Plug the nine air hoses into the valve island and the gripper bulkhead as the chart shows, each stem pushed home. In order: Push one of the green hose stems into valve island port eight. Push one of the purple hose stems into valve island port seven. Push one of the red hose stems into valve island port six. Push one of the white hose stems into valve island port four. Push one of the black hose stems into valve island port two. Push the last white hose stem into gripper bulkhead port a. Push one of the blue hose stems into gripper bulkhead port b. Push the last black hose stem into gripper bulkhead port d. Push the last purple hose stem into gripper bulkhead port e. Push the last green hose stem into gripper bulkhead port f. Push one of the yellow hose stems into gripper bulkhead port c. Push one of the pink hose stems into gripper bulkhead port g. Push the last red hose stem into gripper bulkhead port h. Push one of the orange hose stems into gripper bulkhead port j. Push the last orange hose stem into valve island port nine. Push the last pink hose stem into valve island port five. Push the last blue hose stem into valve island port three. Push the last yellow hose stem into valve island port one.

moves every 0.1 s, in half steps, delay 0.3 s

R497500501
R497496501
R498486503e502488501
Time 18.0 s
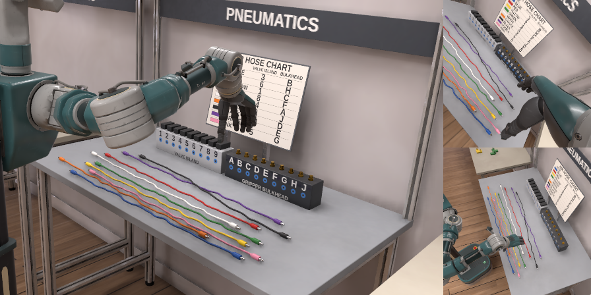C519 R511596563500600501541499591096t515488623i521606624m504606625r487607622l472604602e459563472

R498472503e502472501
R497460501e502464501
R497452501e502462501
R497454501e503464502
R499458502e503464502
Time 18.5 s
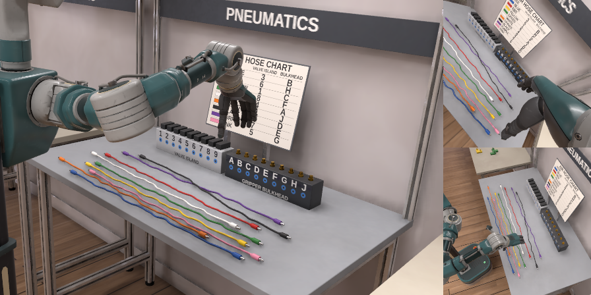C519 R511591563500600501541499591096t515488623i521606624m504606625r487607622l472604602e459560472

R499462502e502464501
R499464502e502466501
R496466503e502466501
R496466503e502466501
R497466501e502466501
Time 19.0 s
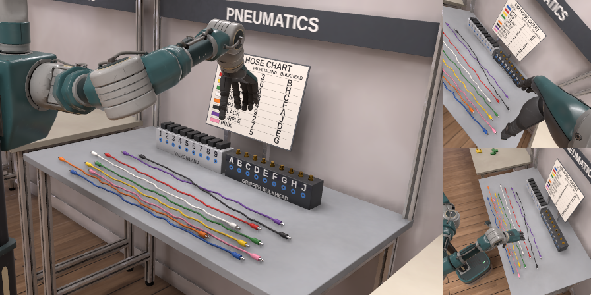C519 R511580563500600501541499591096t515488623i521606624m504606625r487607622l472604602e459550473

R499462502e502466501
R499464502e502468501
R497468501e503470499
R497464501e503464499
R496456503e502456501
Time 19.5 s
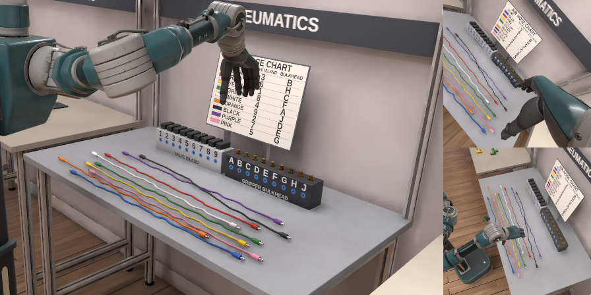C519 R511570563500600501541499591096t515488623i521606624m504606625r487607622l472604602e459540473

R496458503e502456501
R496466503e500460500
R499480502e500474500
hold
hold
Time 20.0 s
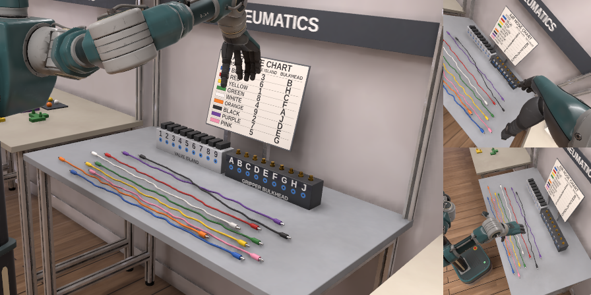C519 R511560563500600501541499591096t515488623i521606624m504606625r487607622l472604602e459529472

hold
R496498503
hold
hold
Ri501500500r500495501
Rm501500500r500472499l501485506
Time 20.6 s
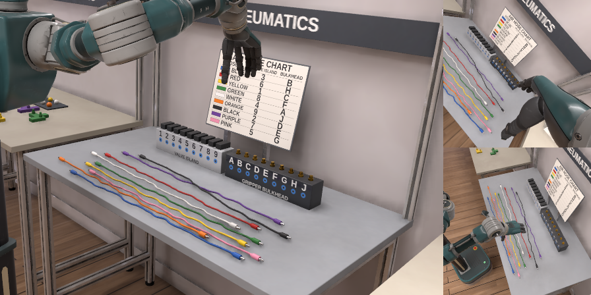C519 R512558563500600501541499591096t515488623i521606624m504606625r487607622l472604602e459526472

Ri502500500m502500500r501440477l505454502
Rr502442452l507437477
Rr505468448l506454454
Rr502494469l504483458
Rr500500490l501499481
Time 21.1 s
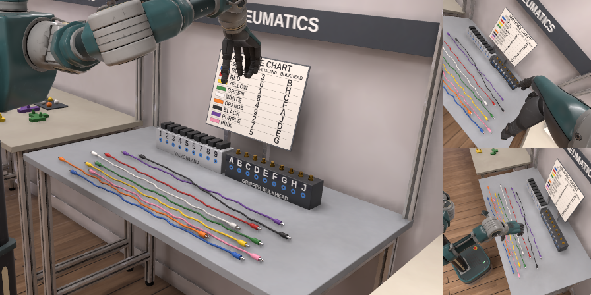C519 R511558563500600501541499591096t515488623i523605624m505606625r485557610l473570608e459526472

Rr500500498l500502495
R492510507500504500500t500504501i500493501m500496500r500500498l501501497
R481538517500512500500t500510501i500487501m500490500
R469568531500522500500t500511501i501486501m500488500r500500499
R459592541498530499500t500512500i501489500m500488500
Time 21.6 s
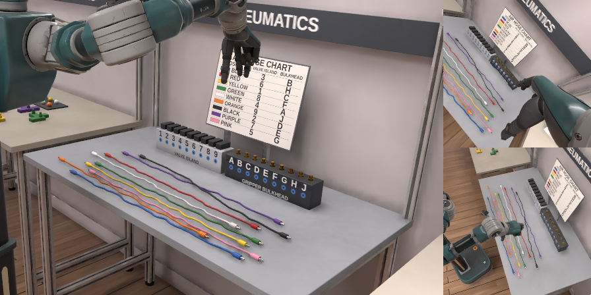C519 R511558563500600501541499591096t515488623i523605624m506606625r490540567l478539562e459526472

R454606545498534499500t500512500i500489500m500488500e517470519
R452610549500534500500t500513500i500489500m500488500e542488531
R452612549500536500500t500513500i500489500m500488500e566516541
R450612548500536500500t500511500i500495500m501488500e583544553
R452610549501536498500t500503500i500495500m501495500
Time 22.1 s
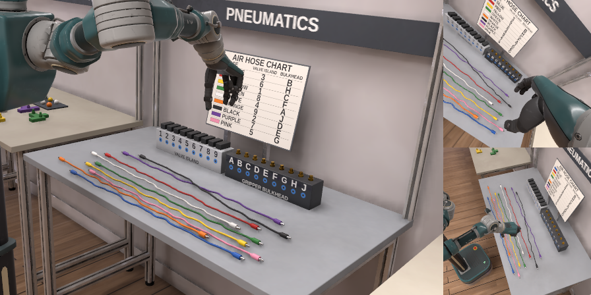C519 R502581572500600500562500578065t515506624i524584626m506588625r490540566l479539560e459520474

R452608549500536496500t500502500m500496500
R451608551499536497500t500499500i500498500m500499500
R451610551501536498500t501512498i499494499m500493498r500500499l500500499
R453612547499536497500t500503500i500499500m500499500r500500501l500499500
R451610546498536499500t500509499i500495499m500495499r500500499l500500499
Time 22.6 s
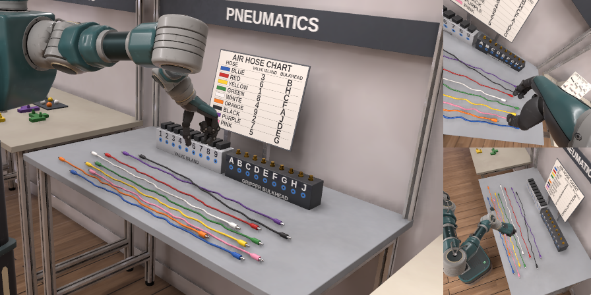C519 R489612584500600500584500554043t515517624i524575626m506575625r490540566l479539560e482532491

R453602543500534500500t499497501i500503500m500503501r500500501l500500501
R457588536500528500500
R468562524501520498500m500503501
R483530511501510498500t500498500
hold
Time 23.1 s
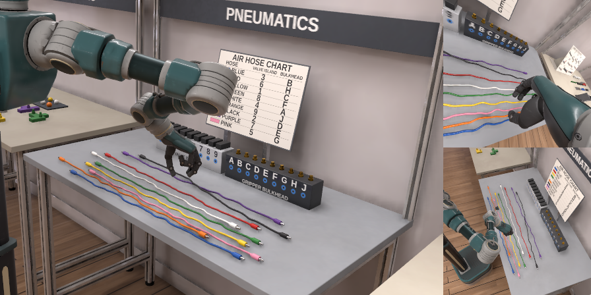C519 R477641597500600500597500524034t515523624i523572625m507572625r490540566l479539559e498560526

hold
hold
hold
hold
hold
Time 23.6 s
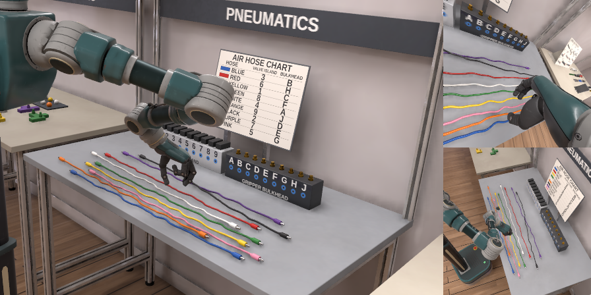C519 R474647600500600500598500517039t515520624i523574625m507574626r490540566l479539560e497569534

R496498500
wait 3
B502501505
B506504515
B512509528
B518513540
B522516551
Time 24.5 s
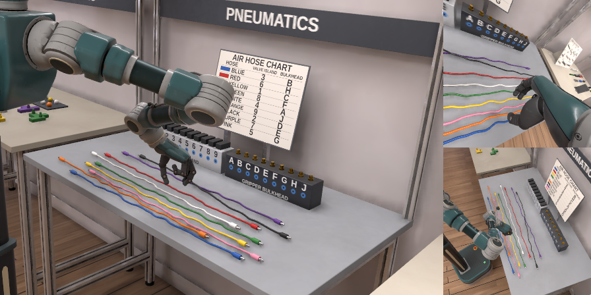C519 R474647600500600501598500518039t515520624i523574625m507574626r490540566l479539560e497569535

B525519560
B528521568
B530523573
B531524575
B531524576
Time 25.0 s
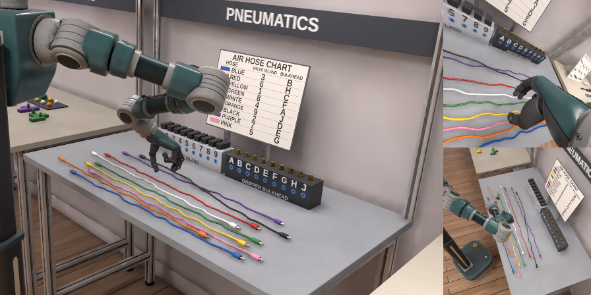C519 R461647628500600501594500533039t515520624i523574625m507574626r490540566l479539560e494569567

B530524575
B529523572
B527521566
B524518558
B520515549
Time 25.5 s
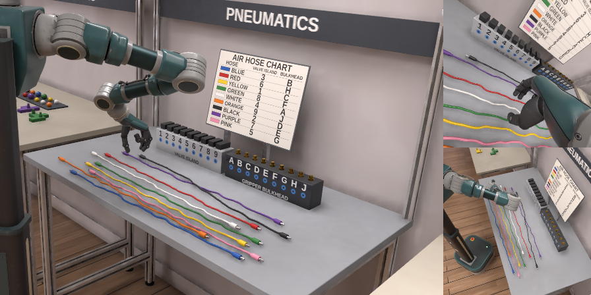C519 R428647670500600500581500559039t515520624i523574625m507574626r490540566l479539560e477569621

B516511539
B511508527
B506504514
hold
hold
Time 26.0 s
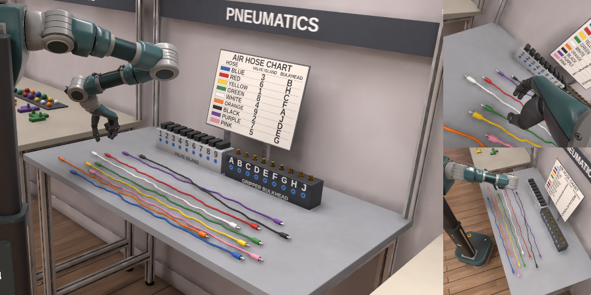C519 R397647694500600500567500574039t515520624i523574625m507574626r490540566l479539560e455569656

hold
hold
hold
hold
hold
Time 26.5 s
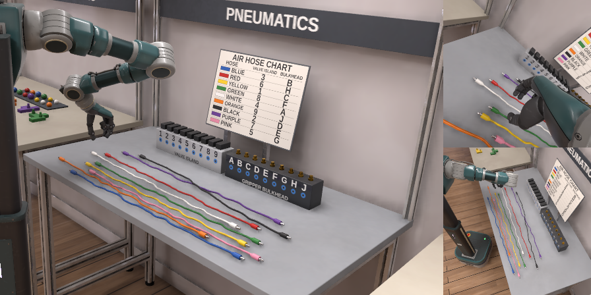C519 R394647695500600500565500576039t515520624i523574625m507574626r490540566l479539560e452569659

hold
R497520498
R492544498500502500500
R492556498
R495558497502502501500
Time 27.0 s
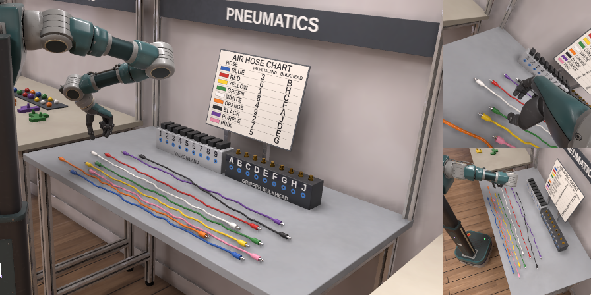C519 R393647696500600500565500576039t515520624i523574625m507574626r490540566l479539560e452569660

R497552496
R497546496
R499536497
R499528497
R499516497
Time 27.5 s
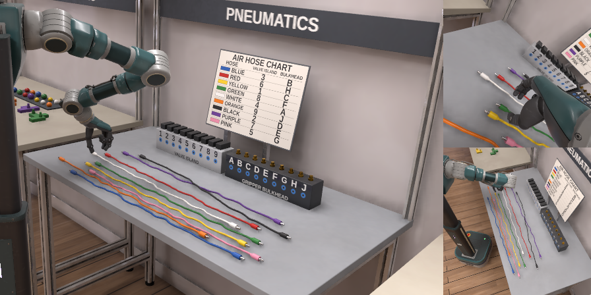C519 R392661696499600501566500575039t515520624i523574625m507574626r490540566l479539560e448576661

hold
hold
hold
hold
R499508502t500503500i500498500m500497500
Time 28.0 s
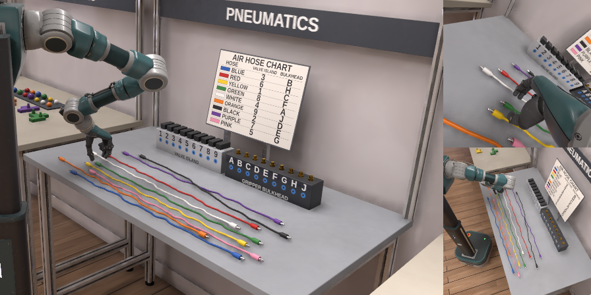C519 R392667696499600501566500575039t515520624i523574625m507574626r490540566l479539560e446580661

R498520503t500505500i500496500m500494500e493502508
R499524502t500505500
R497522501t500504500i500496500m500495500
R499520497t500503500i500496500
R499516497t500499500i500499500m500499500
R499508497t501509498i500497499m500495498r500500499l500500499
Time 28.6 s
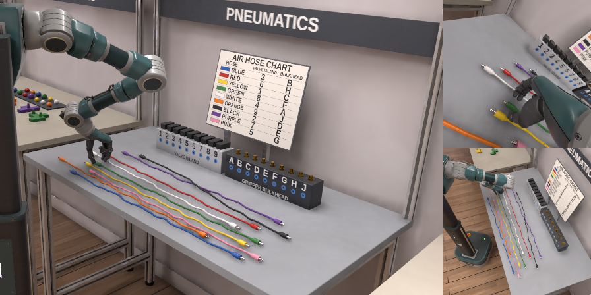C519 R392672697499600501567500575030t515525624i523570625m506568626r490540566l479539560e445581662

R499504497t502519495i499492498m499491497r500500497l500500497
Rt503526491i499489497m499488495l501500497
Rt502518494i499491498m500493497r500500497
Rt500506499i500496500m500495499r500500497l501501497
Rt499497502i500501501m500499501r500500497
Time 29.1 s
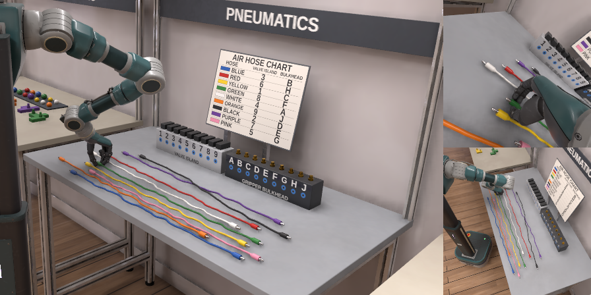C519 R392674697499600501567500575010t516537622i523563624m506561624r490540564l479539558e444582662

Rt498494502i501502501m500500501r500500497l500500498
Rt499500499i501500500m500498499r500500497l500500498
Rt500507497i500497499m500495498r500501498
Rt500509497i499496499r500501498l500501498
Rt501510497i499495499m500494498
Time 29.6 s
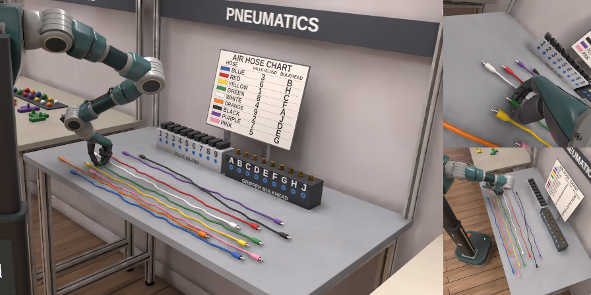C519 R392674697499600501567500575012t516535623i523563625m506561625r490540560l479540554e444582662

Ri499495499r499501498
Ri499494499m500493498l500501499
R497504496t500509497
Rt500510497r500501499l500501499
Rm499493497
hold
R496502495
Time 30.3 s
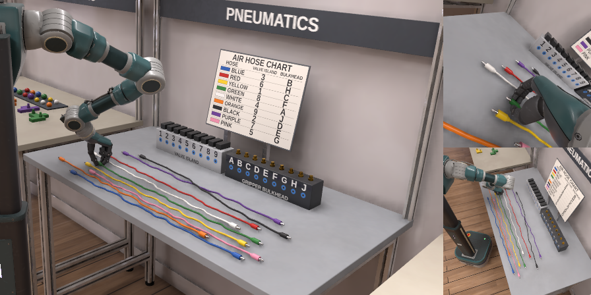C519 R392674697499600501567499575009t516537622i523562625m507559624r490542557l478541552e444582662

R496494495
R498484495
R507470495500502500500
R517460494500506500500
R531452490500512500500
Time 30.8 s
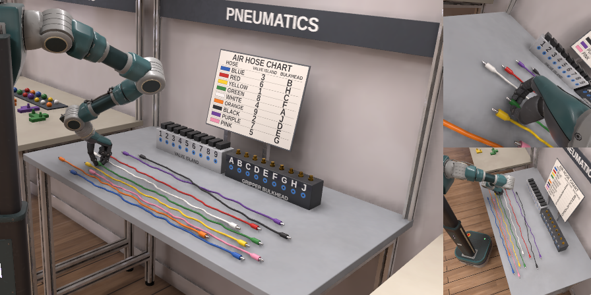C519 R392674697499600501566500575009t516536623i523562625m506559624r490542556l478542551e444582662

R544446488500518500500
R554452485499524502500
R562462484499526502500
R568478481500536500500
R571490480500546500500
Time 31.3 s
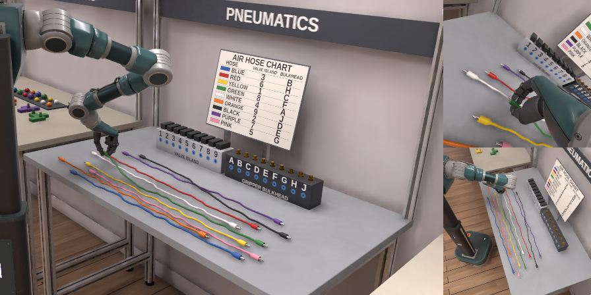C519 R400662695499600501574500567009t516536623i523562625m506559624r490542556l478542551e450575658

R575498480497550501500
R577500481497548501500
R578502479500548500500
R576500478500548500500
R577500477499546502500
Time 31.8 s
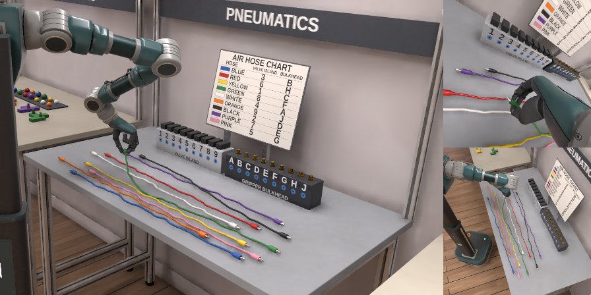C519 R420658691498600500594502534009t516536623i523562625m506559624r490542556l478542551e458565651

R578502479500546500500
R578502479500546500500
R576500478499548502500
R576500478499548502500
R576500478500546500500
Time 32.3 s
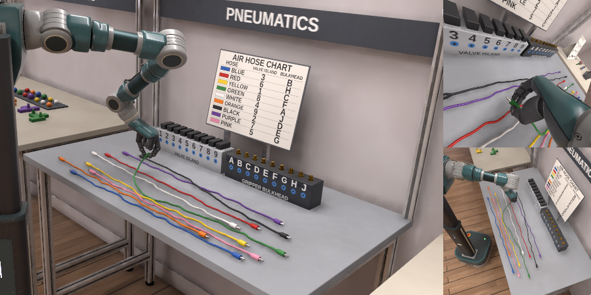C519 R441659686497600501599503490009t516536623i523562625m506559624r490542556l478542551e462557645

R576500478500546500500
R575500480502546501500
R564500483502540501500
R550500484500530500500
R526500490500516500500
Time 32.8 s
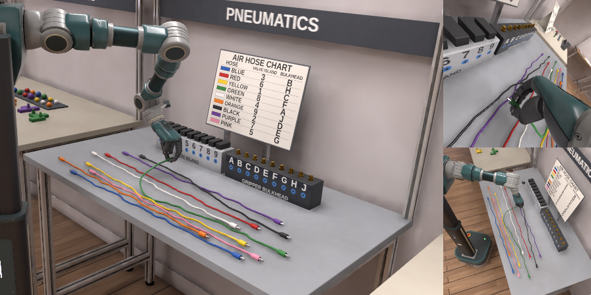C519 R463660680496600503585505448009t516536623i523562625m506559624r490542556l478542551e464551641

hold
hold
hold
hold
hold
hold
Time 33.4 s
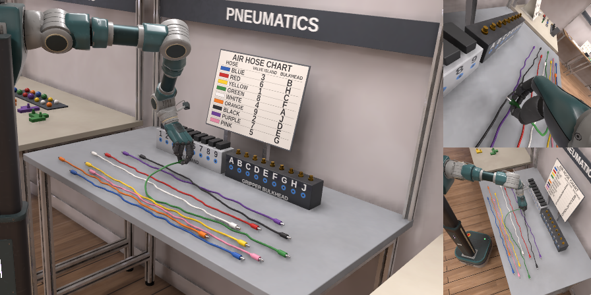C519 R472660678496600504574506433009t516536623i523562625m506559624r490542556l478542551e465549640

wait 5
R499498497
R504500505500502500500
R515504518
R528508532500502500500
R537510541500502500500
R538510546500502500500
R540510547
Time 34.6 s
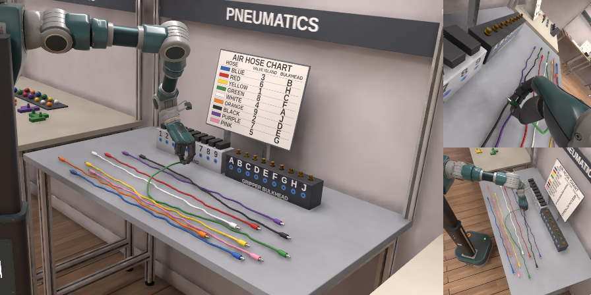C519 R474661681496600504573506432009t516536623i523562625m506559624r490542556l478542551e465550641

R538510542502502501500e483530530
R531508535503502499500
R521504523
hold
R501498498
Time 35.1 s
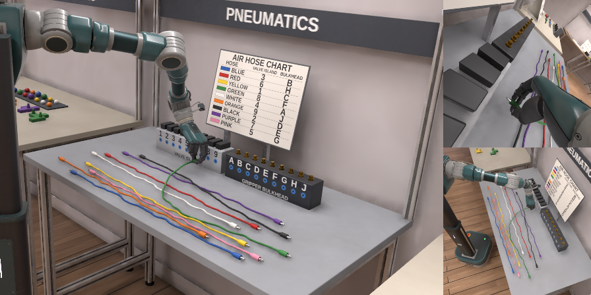C519 R485664694495600504572507431009t516536623i523561625m506559624r490542556l478542551e461558647

hold
hold
hold
R497500498501490498500
R497500498501480498500
R497498498503476499500
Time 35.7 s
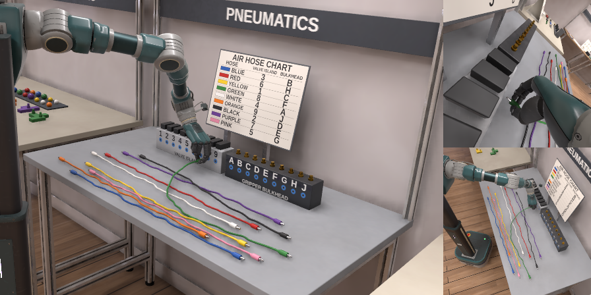C519 R487665696496600505572506431009t516536623i523561625m506559624r490542556l478542551e460560649

R497498498504478497500
hold
R497498498500496500500
hold
R499498497
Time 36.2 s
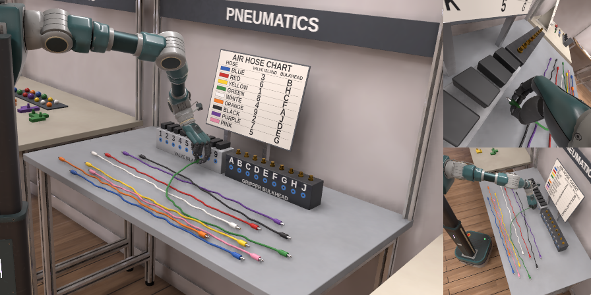C519 R487665696496600506582506443009t516536623i523561625m506559624r490542556l478542551e461558647

R501498498
R507500504503500499500
R510500510504502497500
R512498511
R509498509
